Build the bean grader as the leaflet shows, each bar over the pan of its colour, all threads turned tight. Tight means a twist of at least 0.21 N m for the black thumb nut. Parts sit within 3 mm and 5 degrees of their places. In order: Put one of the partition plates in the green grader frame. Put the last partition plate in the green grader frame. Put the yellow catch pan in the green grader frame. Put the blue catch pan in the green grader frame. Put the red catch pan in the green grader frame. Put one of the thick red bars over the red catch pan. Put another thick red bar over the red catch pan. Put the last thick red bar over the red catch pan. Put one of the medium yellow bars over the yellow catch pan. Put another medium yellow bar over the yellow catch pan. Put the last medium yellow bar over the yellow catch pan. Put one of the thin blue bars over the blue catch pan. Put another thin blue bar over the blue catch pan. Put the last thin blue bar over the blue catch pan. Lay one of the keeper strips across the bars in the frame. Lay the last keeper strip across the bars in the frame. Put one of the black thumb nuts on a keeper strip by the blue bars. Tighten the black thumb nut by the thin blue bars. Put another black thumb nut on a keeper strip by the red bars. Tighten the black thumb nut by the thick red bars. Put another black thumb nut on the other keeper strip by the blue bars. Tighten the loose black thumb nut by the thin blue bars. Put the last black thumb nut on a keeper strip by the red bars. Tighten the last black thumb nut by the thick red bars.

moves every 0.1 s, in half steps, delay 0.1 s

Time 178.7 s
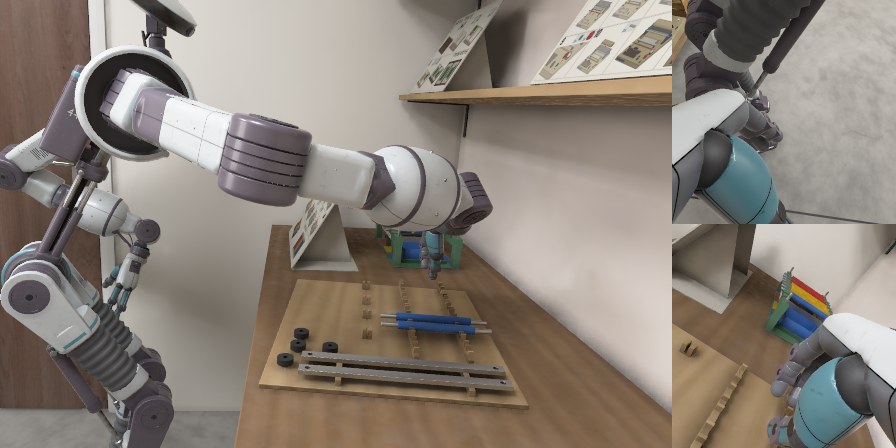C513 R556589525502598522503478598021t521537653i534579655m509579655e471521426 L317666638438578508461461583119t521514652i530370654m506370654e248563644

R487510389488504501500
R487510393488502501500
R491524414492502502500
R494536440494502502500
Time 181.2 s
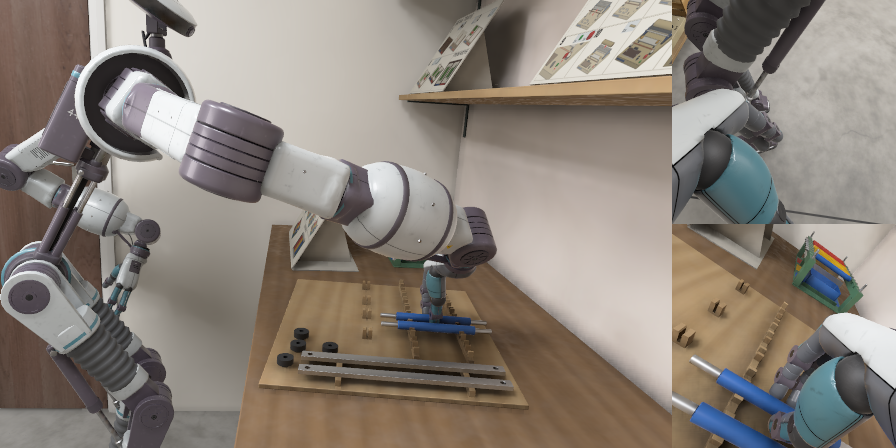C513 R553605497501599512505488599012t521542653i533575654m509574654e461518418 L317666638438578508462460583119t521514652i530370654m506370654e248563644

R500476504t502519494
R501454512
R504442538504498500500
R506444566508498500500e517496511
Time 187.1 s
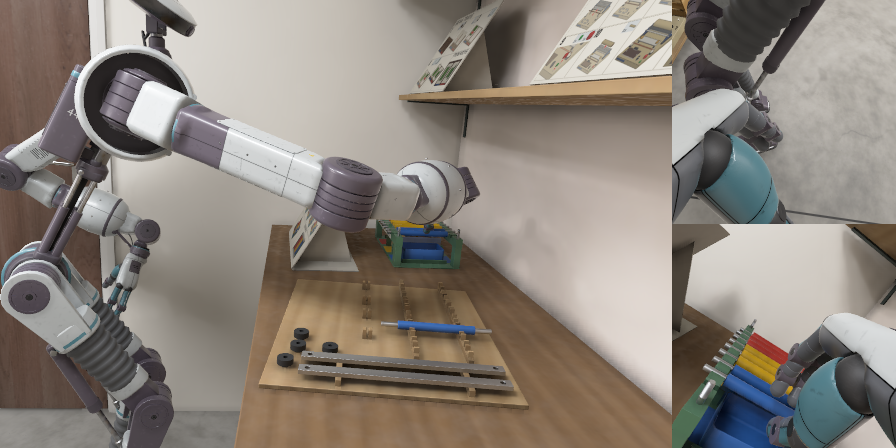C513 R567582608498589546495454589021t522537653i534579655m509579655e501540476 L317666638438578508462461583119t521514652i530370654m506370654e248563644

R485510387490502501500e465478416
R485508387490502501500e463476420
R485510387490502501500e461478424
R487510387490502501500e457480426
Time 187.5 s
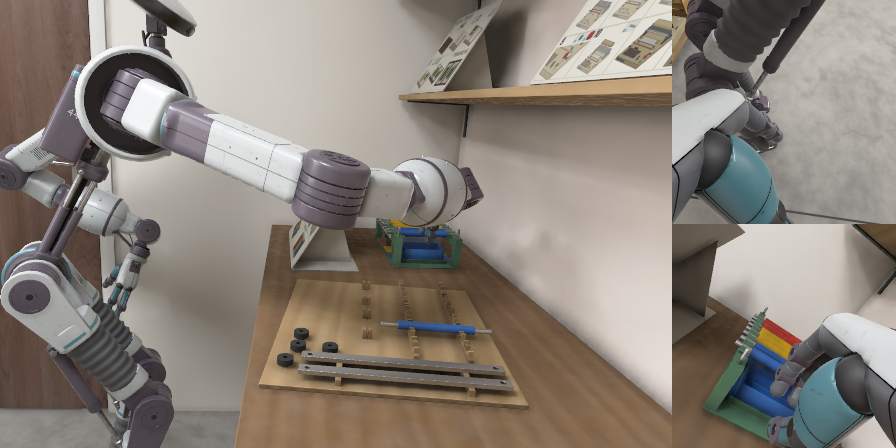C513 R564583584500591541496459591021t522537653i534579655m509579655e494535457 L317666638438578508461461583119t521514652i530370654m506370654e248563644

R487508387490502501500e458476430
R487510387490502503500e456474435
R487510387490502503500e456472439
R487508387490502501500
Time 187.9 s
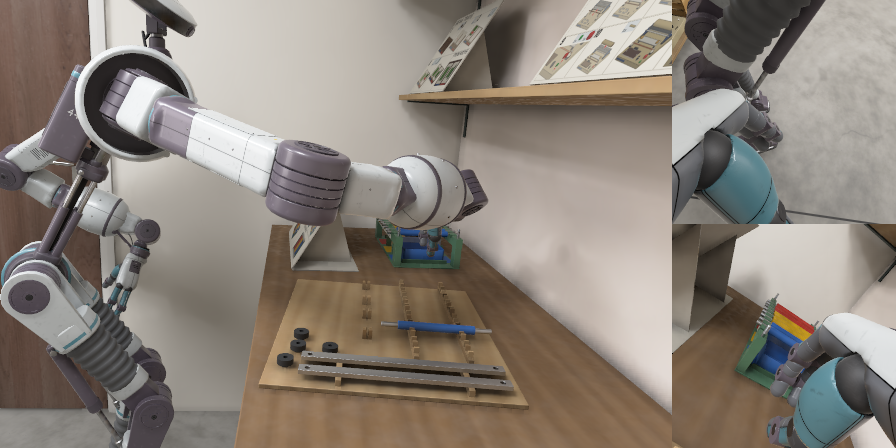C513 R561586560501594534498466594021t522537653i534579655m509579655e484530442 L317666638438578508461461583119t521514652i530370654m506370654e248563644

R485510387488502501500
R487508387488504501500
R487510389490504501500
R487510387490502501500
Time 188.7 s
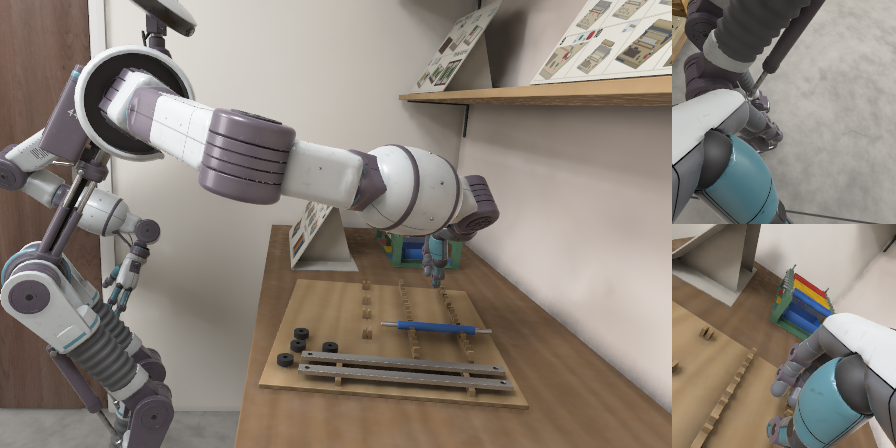C513 R555589509502598520503480598021t522537653i534579655m509579655e462517419 L317666638438578508462461583119t521514652i530370654m506370654e248563644

R487512391490504501500
R489524411490502501500
R492536438492502502500
R496528470
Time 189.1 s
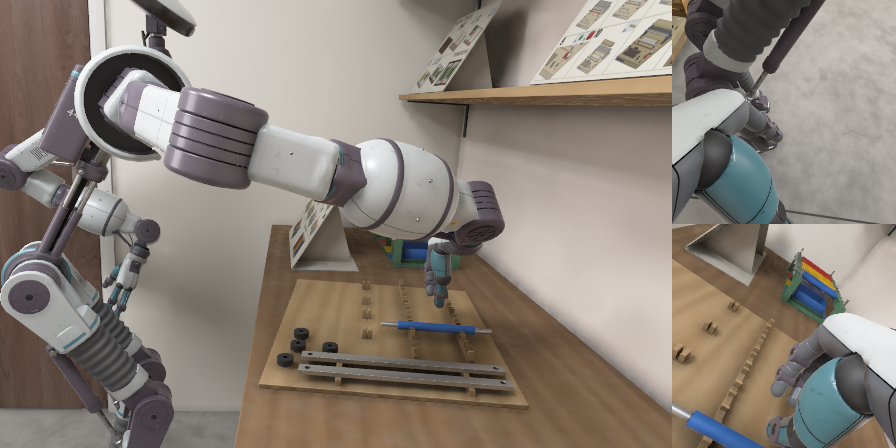C513 R553592490502599514505486599021t522537653i534579655m509579655e456513414 L317666638438578508461461583119t521514652i530370654m506370654e248563644

R501512490498500500500
hold
hold
R498498500
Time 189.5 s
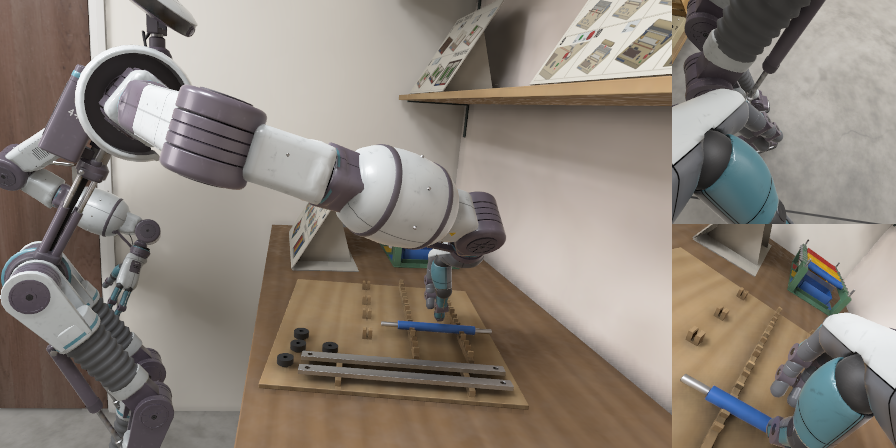C513 R552596486502599512505487599021t522537653i534579655m509579655e456514414 L317666638438578508462461583119t521514652i530370654m506370654e248563644

hold
hold
hold
hold
R500512500
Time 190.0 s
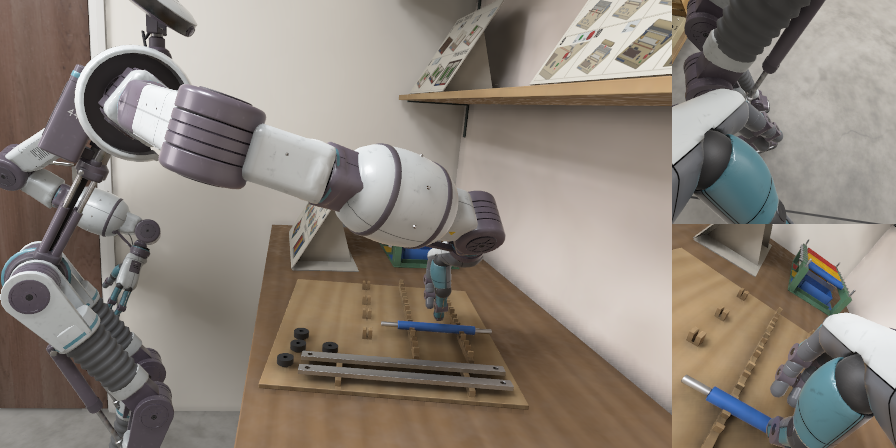C513 R552596486502599512505488599021t522537653i534579655m509579655e455513414 L317666638438578508462461583119t521514652i530370654m506370654e248563644

R500526500
R500534500
R500530500
R500528500
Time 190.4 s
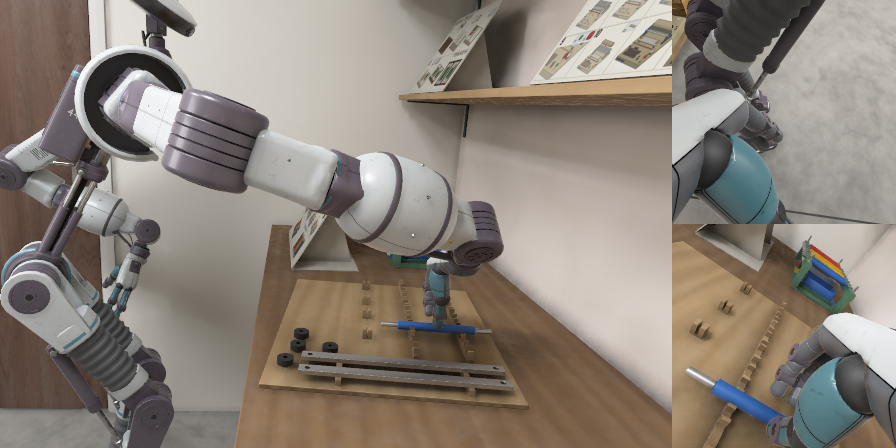C513 R552601486502599512505488599021t522537653i534579655m509579655e456515415 L317666638438578508462461583119t521514652i530370654m506370654e248563644

R500524500
R500514500
R500504500
R500500500
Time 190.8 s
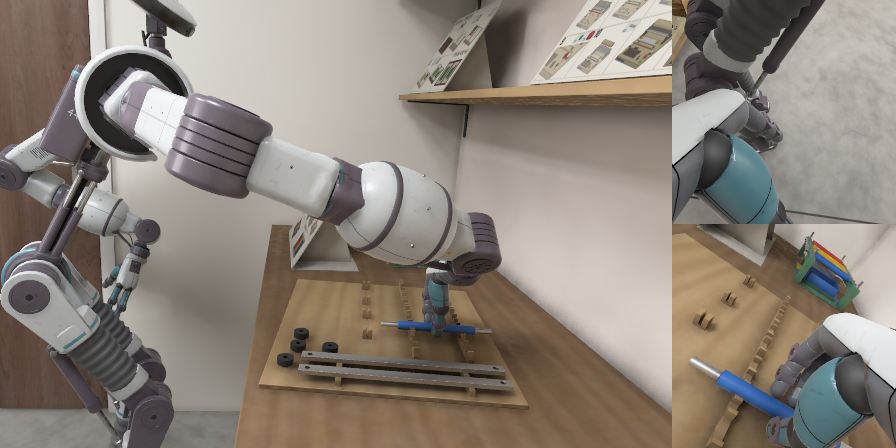C513 R552605486502599512505488599021t522537653i534579655m509579655e457516415 L317666638438578508462461583119t521514652i530370654m506370654e248563644

hold
Rt500501500i500497499m500497499
Rt500504500i500494500m500494500
hold
Rt500504500i500496500m500495500
Ri499499499m500498499
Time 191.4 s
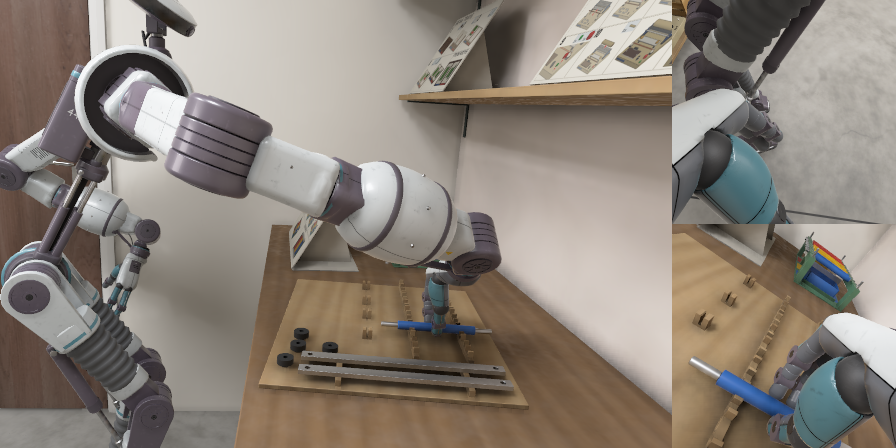C513 R552605486502599512505488599015t522539653i534574655m509574655e457516415 L317666638438578508462461583119t521514652i530370654m506370654e248563644

Rt501510497i499496498m500495497
Rt502518494i498493497m499493496
Rt502520493i499491497m499491496
R500496500i499491497
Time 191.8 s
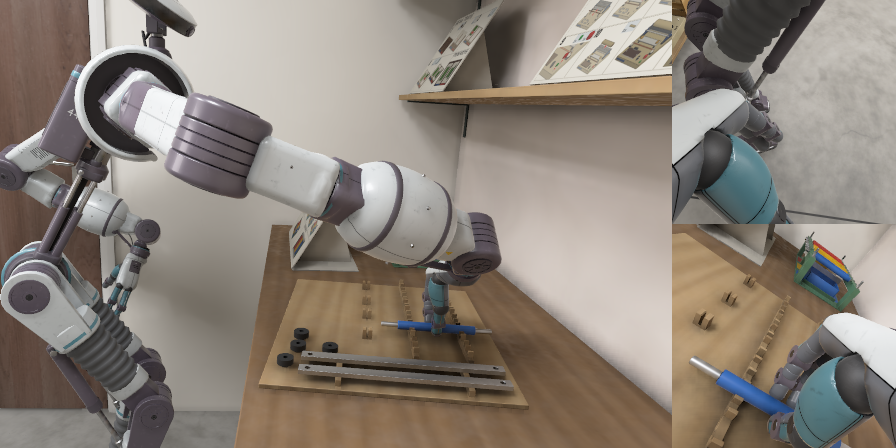C513 R552605486502599512505488599011t522542653i533574654m509573654e457516415 L317666638438578508462461583119t521514652i530370654m506370654e248563644

R500478502i499490497m500490496
R501458510
R504444532502498500500t501518494
R508444560506498502500e517494509
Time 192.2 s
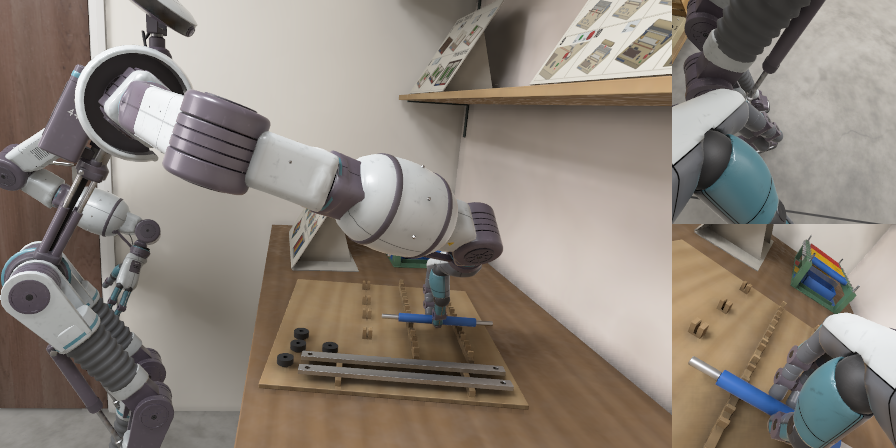C513 R552599487502599512505488599011t522541653i534573654m510573654e457515415 L317666638438578508462460583119t521514652i530370654m506370654e248563644

R511454583508498502500e527506518
R514462601510498499500e531514522
R513470609510496499500e540522530
R512476603510496499500e538522530
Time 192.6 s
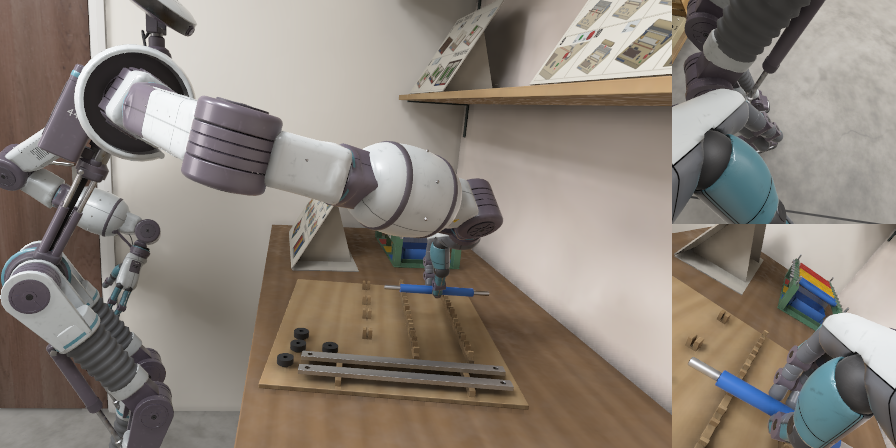C513 R555590508501598519503481598011t522541653i534573654m510573654e463517419 L317666638438578508462460583119t521514652i530370654m506370654e248563644

R514474603510496499500e540522534
R512476603510498499500e544518537
R514474605510498499500e543520539
R512476605510498499500e545522543
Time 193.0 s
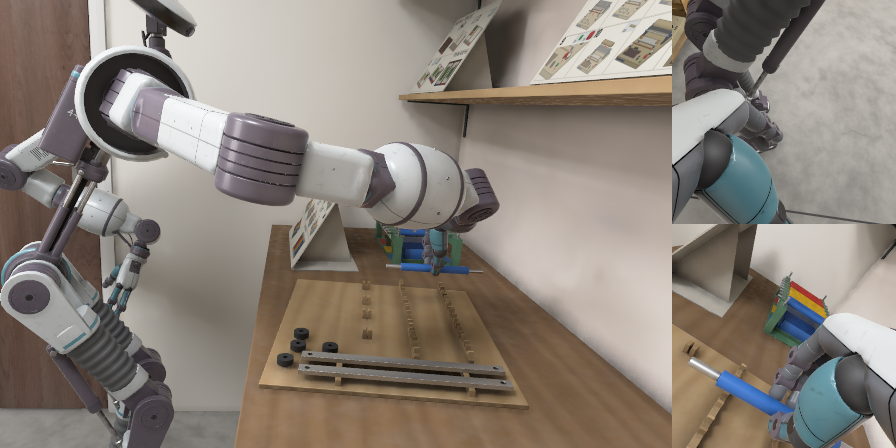C513 R558584530501597525501475597011t522541653i534573654m510573654e472522427 L317666638438578508462460583119t521514652i530370654m506370654e248563644

R512478603510498499500
R512478603510498499500
R514478603510496499500
R514480605508496500500
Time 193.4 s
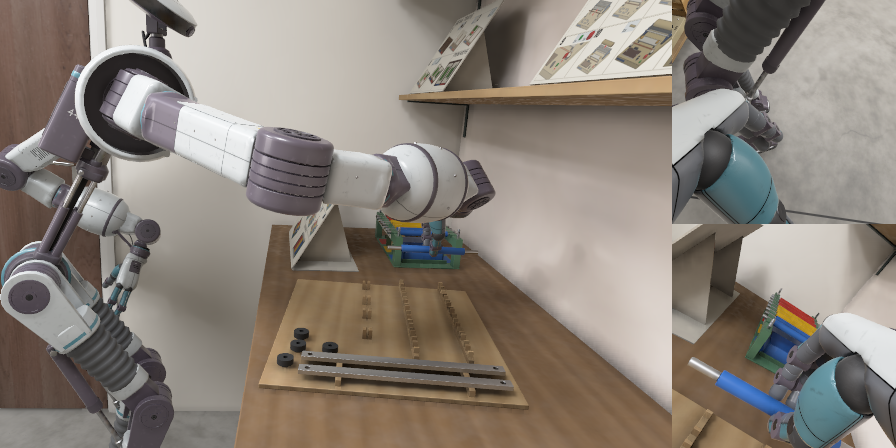C513 R560580549500595531499469595011t522541653i534573654m510573654e479525435 L317666638438578508462460583119t521514652i530370654m506370654e248563644

R514480605508498500500e544514557
R512480605510498499500e542512560
R512484605510498499500e542516564
R514486605510498499500e540520568
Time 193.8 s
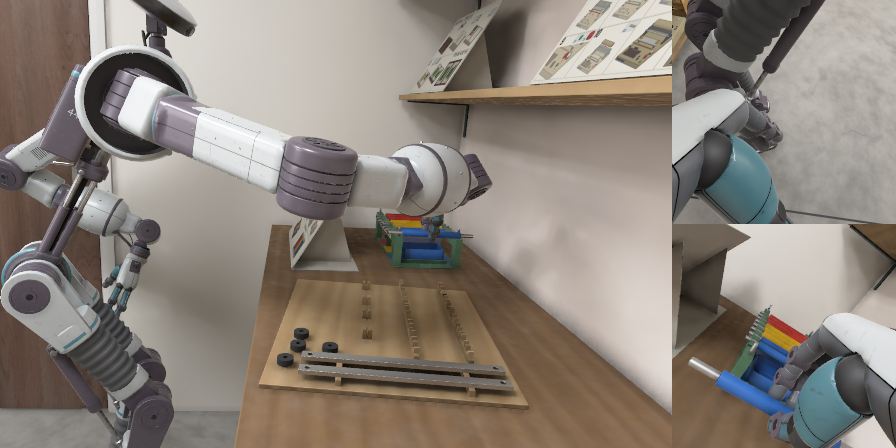C513 R563576572499593537497463593011t522541653i534573654m510573654e489529447 L317666638438578508462460583119t521514652i530370654m506370654e248563644

R514488605510498499500e538520570
R514486605510498497500e537518574
R512490605510498499500e535518576
R512492605510498499500e531518580
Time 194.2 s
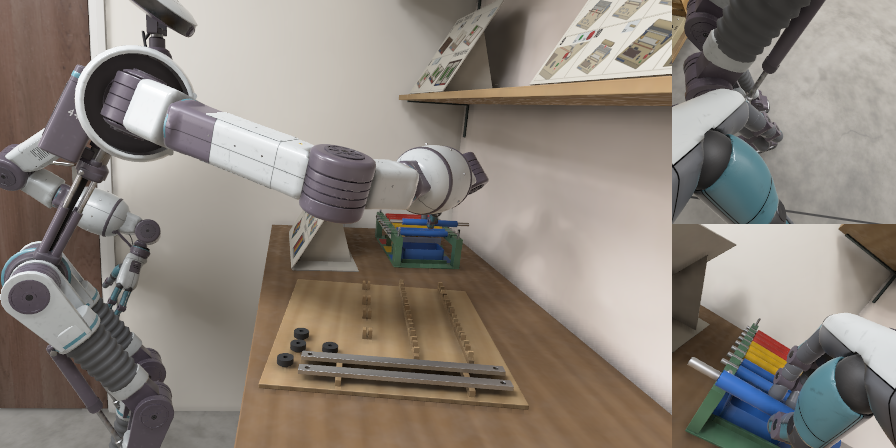C513 R566573597498590544495456590011t522541653i534573654m510573654e499534467 L317666638438578508462460583119t521514652i530370654m506370654e248563644

R512510601510498499500e527526582
R512528593508498500500
R508554564506498500500
R506558532506498498500t502519494i498492498
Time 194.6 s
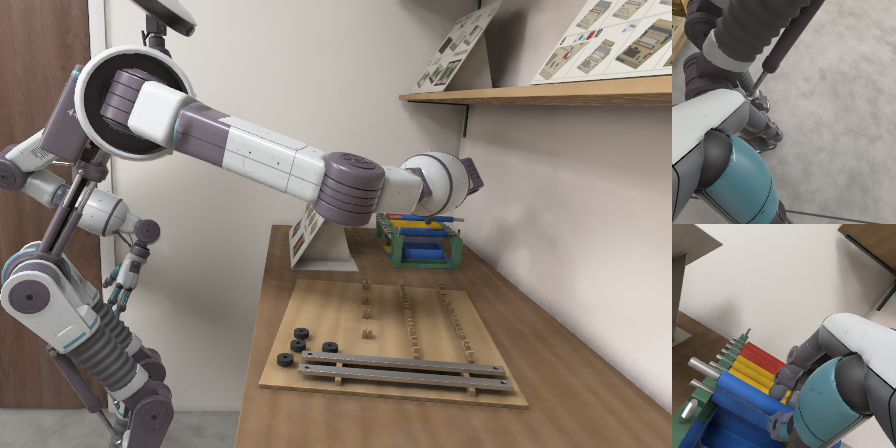C513 R569577615496588548494452587011t522541653i534573654m510573654e503538480 L317666638438578508462460583119t521514652i530370654m506370654e248563644

R502542508
hold
R498498498502502500500
R498500500
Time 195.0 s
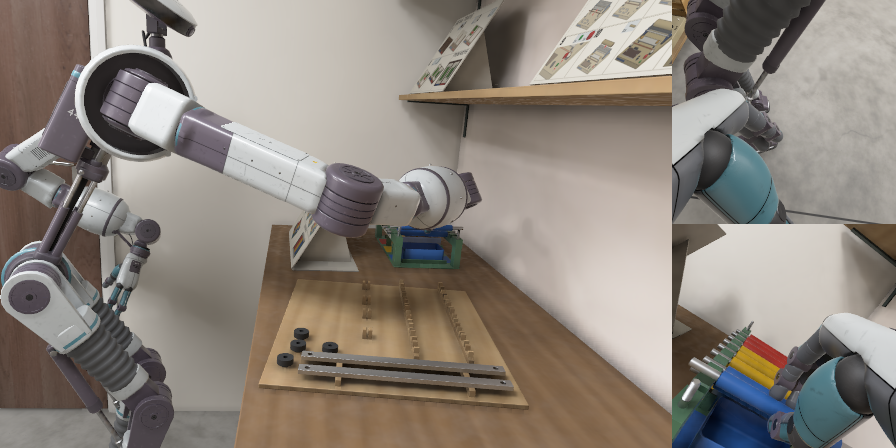C513 R569584617497587550493450586011t522541653i533573655m510573654e503544485 L317666638438578508462460583119t521514652i530370654m506370654e248563644

hold
hold
hold
hold
R502500500
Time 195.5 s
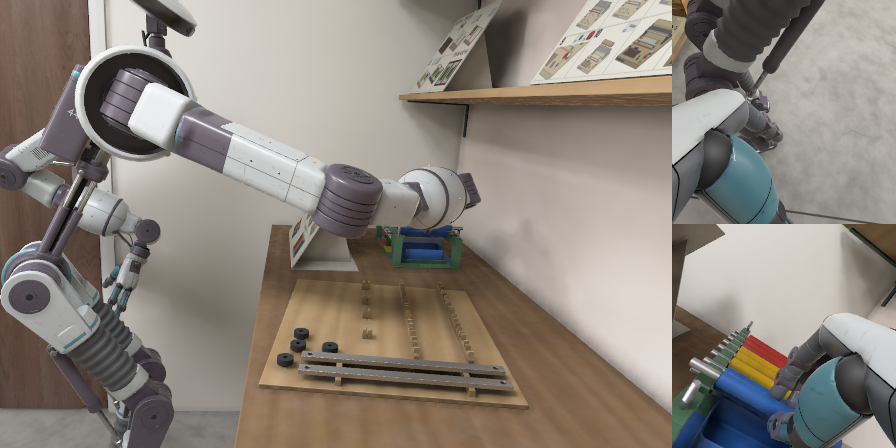C513 R569584617497586550494449586011t522541653i533573655m510573654e503545485 L317666638438578508462461583119t521514652i530370654m506370654e248563644

hold
R500500500
hold
hold
R500512500
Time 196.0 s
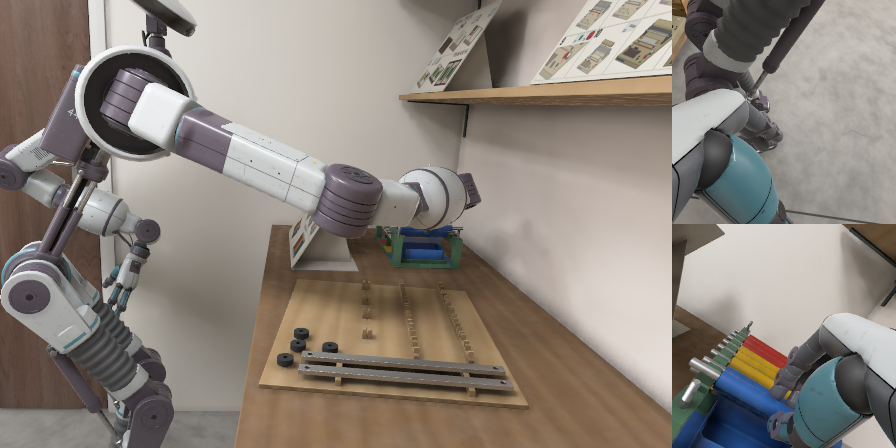C513 R569584617497586550494449586011t522541653i533573655m510573654e503545485 L317666638438578508462461583119t521514652i530370654m506370654e248563644

R500524502e500506506
R498528502500498502500e500506508
R500520502
R500516500
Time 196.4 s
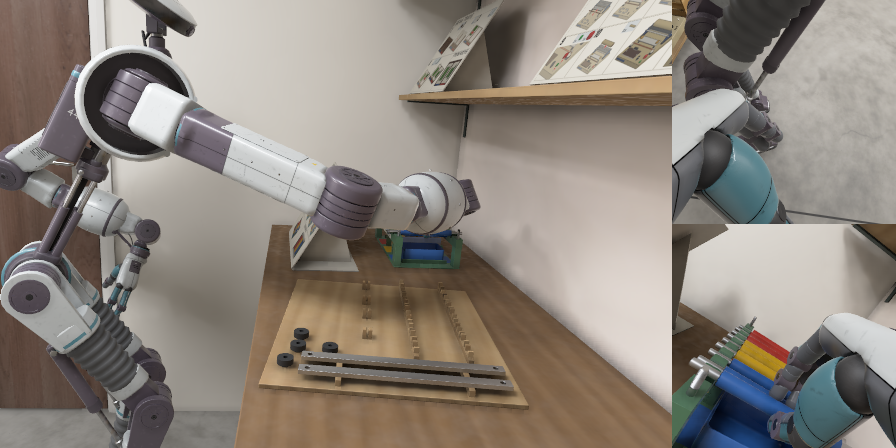C513 R569588617496586550493449586011t522541653i533573655m510573654e503546486 L317666638438578508462461583119t521514652i530370654m506370654e248563644

R500512500
R500508500
hold
hold
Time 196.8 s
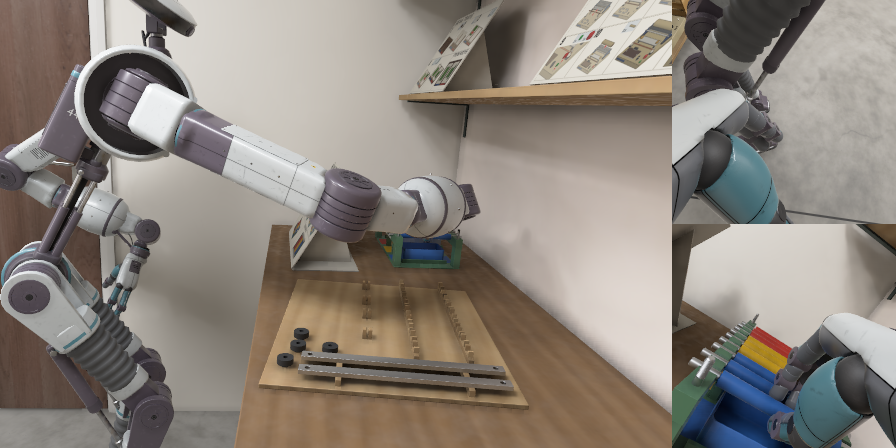C513 R569590617496586550493449586011t522541653i533573655m510573654e502547487 L317666638438578508462460583119t521514652i530370654m506370654e248563644

hold
Rt501510497i500496498m499496498
Rt501500500i500499500m500499500
Rt500499500i500501500m500501500
hold
Rt500500499i500501500m500501500
Rt500499500i500502500m500501500
Rt500496500i500505500m500505500
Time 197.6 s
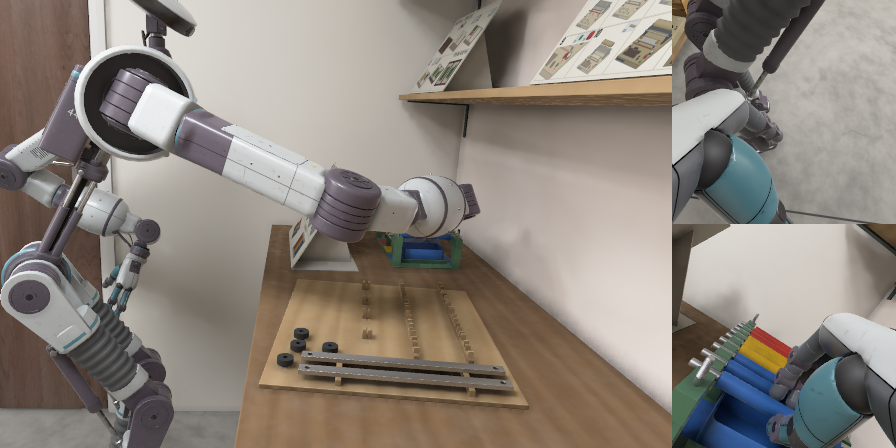C513 R569590617496586550493449586016t522538653i533575655m510574655e502547487 L317666638438578508462461583119t521514652i530370654m506370654e248563644

Rt500496500
Rt500497500
Rt500501500i500502500m500502500
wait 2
R500486492t499500500i500501500m500501500
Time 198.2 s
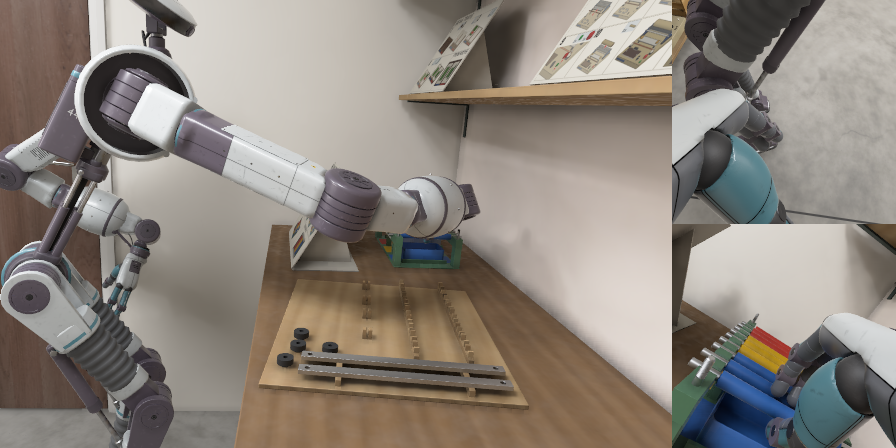C513 R569590617496586550493449586023t522536653i533579655m510579654e502547487 L317666638438578508462461583119t521514652i530370654m506370654e248563644

R501470486t500499500
R501456486
R500450492
R502440498e507466488
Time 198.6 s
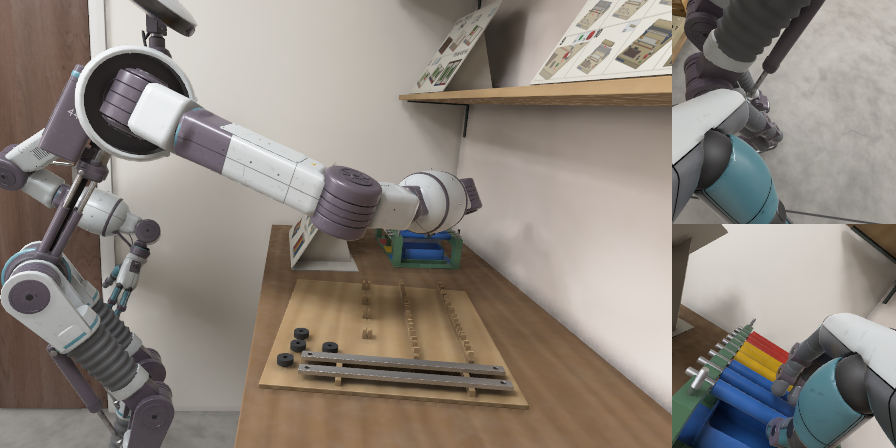C513 R569584615496586551493449586024t522536653i533580655m510580654e502544484 L317666638438578508462460583119t521514652i530370654m506370654e248563644

R500436500
R500458500m499500500
hold
R500500500
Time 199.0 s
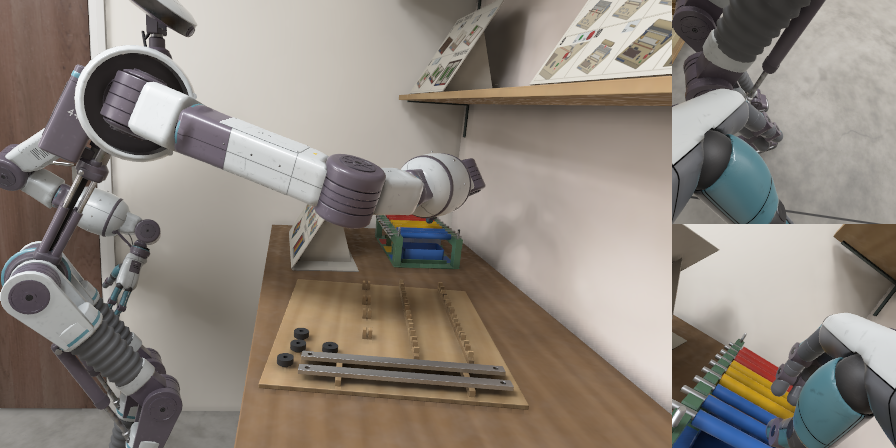C513 R569574615496586550493450586024t522536653i533580655m509580655e504539482 L317666638438578508462461583119t521514652i530370654m506370654e248563644

hold
B501500500
B508505500
B521512500
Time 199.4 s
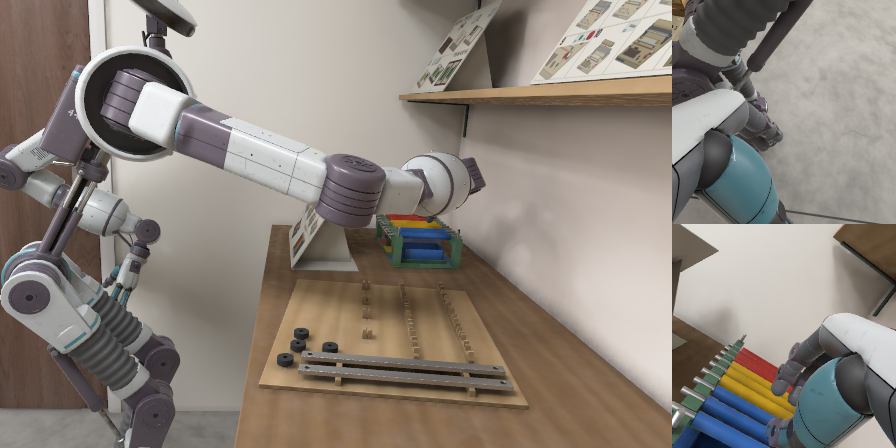C513 R569574615496586550493449586024t522536653i533580655m509580655e504539482 L317666638438578508462461583119t521514652i530370654m506370654e248563644

R504504506 B534520500
R509510511498500500500 B543525500
R507510510 B545526501
B540523501
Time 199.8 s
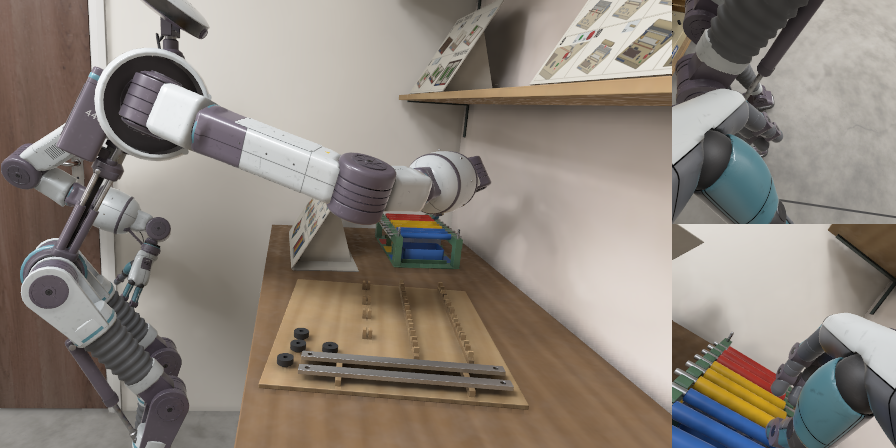C513 R577574626496586551493449586024t522536653i533580655m509580655e512539494 L325666649438578508462460583119t521514652i530370654m506370654e256563655

B528516500
B513508500
hold
hold
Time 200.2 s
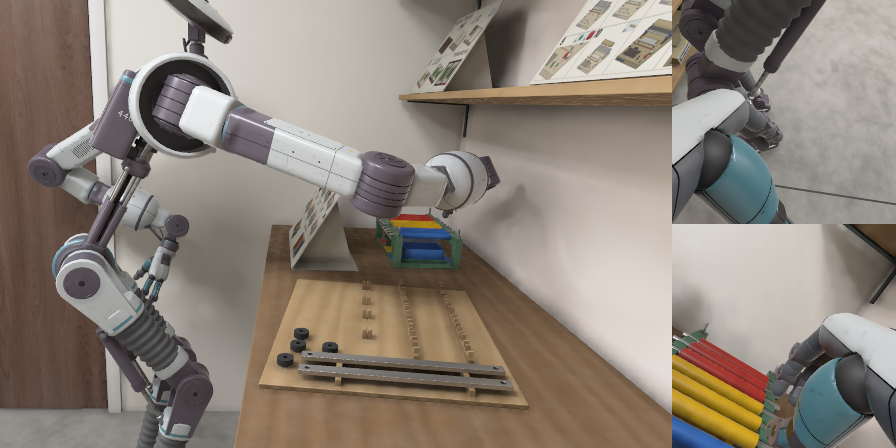C513 R587575640496587550493450586024t522536653i533580655m509580655e521539506 L334667662437578507462461584119t521514652i530370654m506370654e265563667

hold
hold
hold
hold
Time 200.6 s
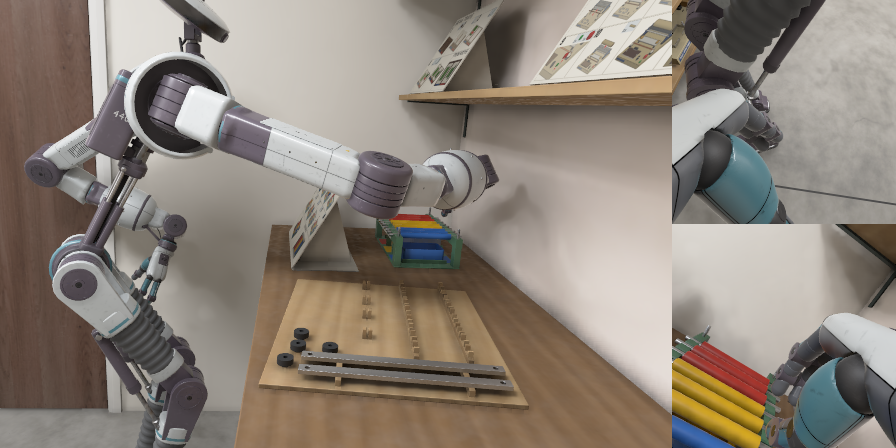C513 R585574638496586550493450586024t522536653i533580655m509580655e520539506 L333666660438578508461460583119t521514652i530370654m506370654e264563666

hold
hold
hold
hold
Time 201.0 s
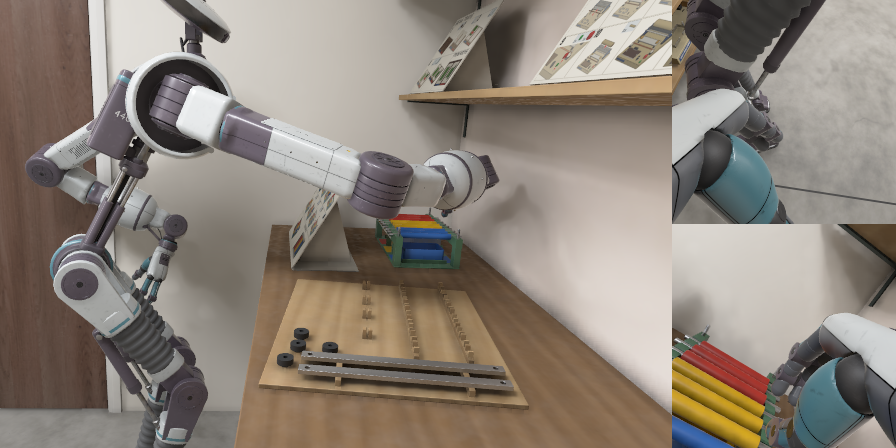C513 R586574638496586550493450586024t522536653i533580655m509580655e520539506 L333666661438578508461460583119t521514652i530370654m506370654e264563666

R495482484498500500500
R488468461
R480474429496502498500
R468500408492502500500e471480414
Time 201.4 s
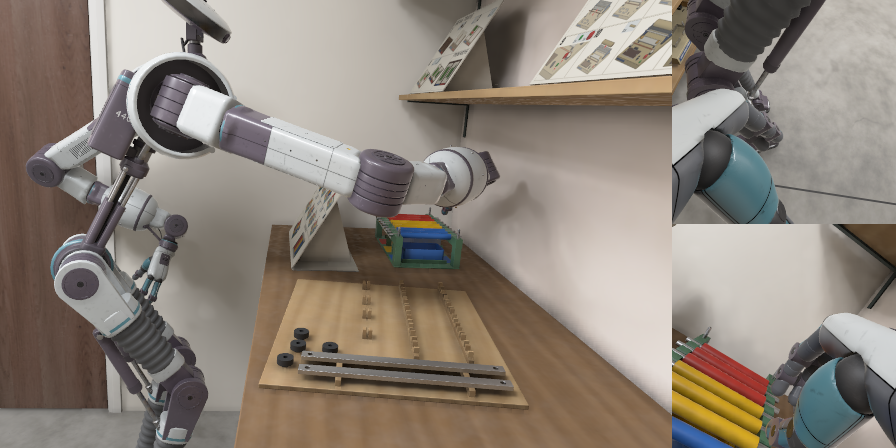C513 R584570633496587549493451587024t522536653i533580655m509580655e518537498 L333666661438578508461461583119t521514652i530370654m506370654e264563667

R468510396492502500500e462480406
R468512394492502500500e458482408
R466516394492502500500e455482411
R466516394492500500500e453480415
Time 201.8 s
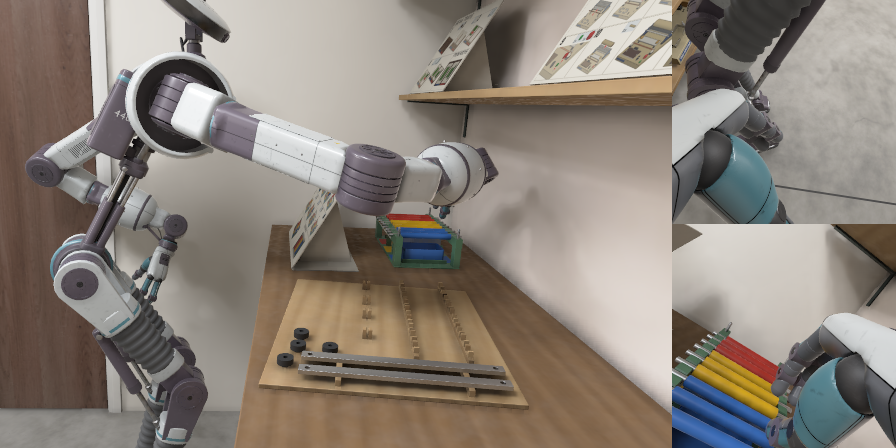C513 R578571614498589545494455589024t522536653i533580655m509580655e512533483 L333666661438578508461461583119t521514652i530370654m506370654e264563666

R466514394492500500500e451478421
R466514394492500502500e447476423
R468514394492502502500
R468516394492502500500
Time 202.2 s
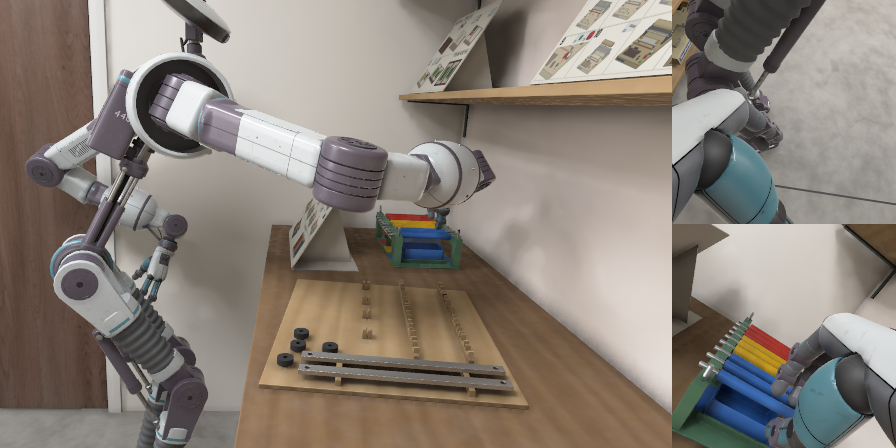C513 R571574592499592540495460592024t522536653i533580655m509580655e501529465 L333666661438578508461461583119t521514652i530370654m506370654e264563667

R468514394492502500500
R466514394492500502500
R468514394490500503500
R468516394490502501500
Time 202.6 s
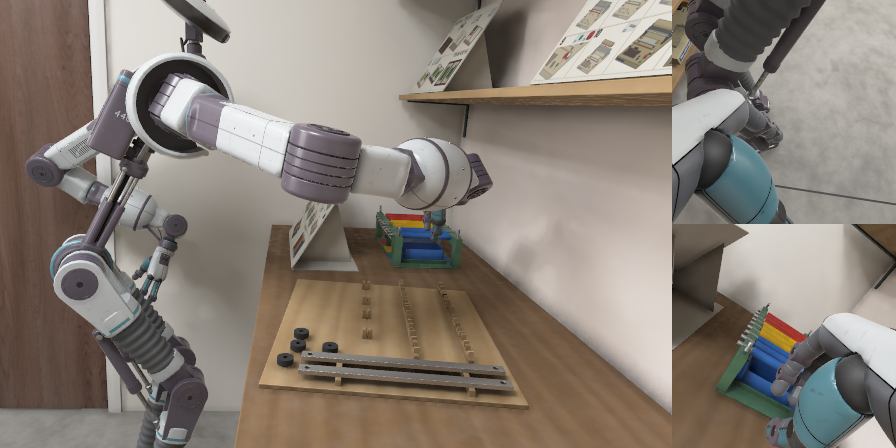C513 R563578567500594534497466594024t522536653i533580655m509580655e485521448 L333666661438578508461461583119t521514652i530370654m506370654e264563666

R468516394492502500500
R466514394492502500500
R468512394492502500500
R468514396490502501500
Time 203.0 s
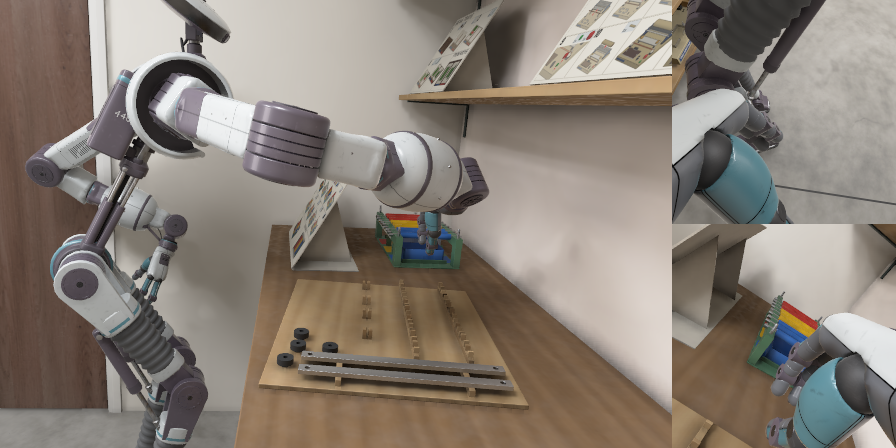C513 R557580547501596529498471596024t522536653i533580655m509580655e475515439 L333666661438578508461461583119t521514652i530370654m506370654e264563667

R468516396490502503500
R466514394492500502500
R466514394492502500500
R468514394492502500500e444466475
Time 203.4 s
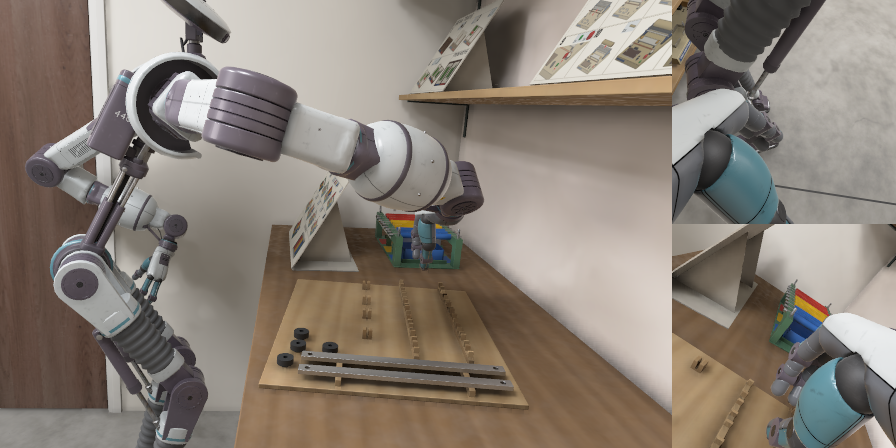C513 R550583525501597523500477597024t522536653i533580655m509580655e463505432 L333666661438578508461461583119t521514652i530370654m506370654e264563666

R468514394490502503500e447470479
R470514394490502501500
R466518394490502501500
R468514396492502500500
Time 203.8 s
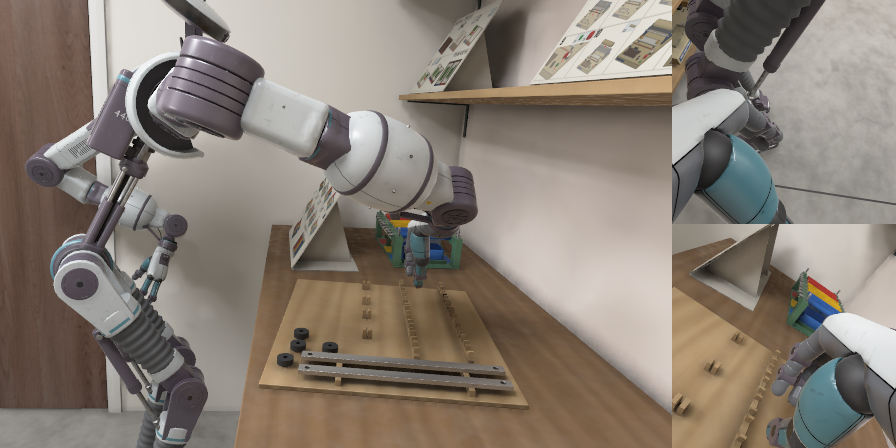C513 R543586503501599517501483599024t522536653i533580655m509580655e451497428 L333666661438578508461461583119t521514652i530370654m506370654e264563666

R466514396492502502500
R468514394492502502500
R468516394490502501500
R468514394490502501500
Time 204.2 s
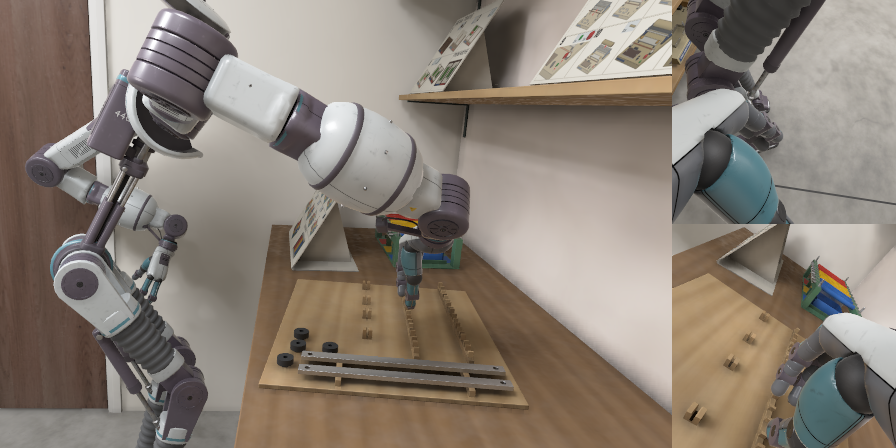C513 R535590477501599511503489599024t522536653i533580655m509580655e440489425 L333666661438578508461461583119t521514652i530370654m506370654e264563666

R468514396490502501500
R468516400492502500500
R475530419492500500500
R483540445494500502500
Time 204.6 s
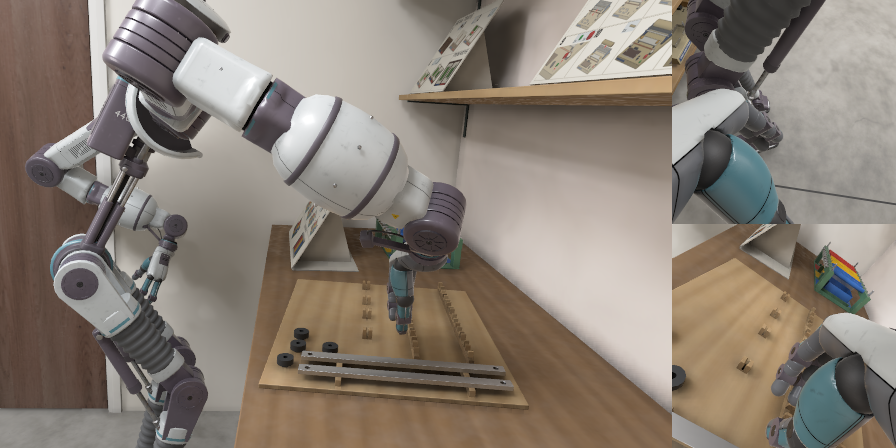C513 R529592458502600506505494600024t522536653i533580655m509580655e435486424 L333666661438578508461461583119t521514652i530370654m506370654e264563666

R492530472
hold
hold
hold
